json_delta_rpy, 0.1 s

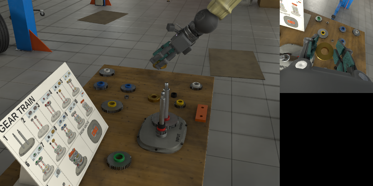R 771 -242 236, 70 -17 -70, -24 -97 0, 55. Base. Camera 885 859 688, -3 -88 -48, -100 3 1

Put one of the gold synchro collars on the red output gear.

{"arm": {"position": {"x": -2.6, "y": 22.7, "z": 2.3}, "rotation": {"roll": -0.1, "pitch": 0.0, "yaw": 1.2}, "grip": 0.38}}
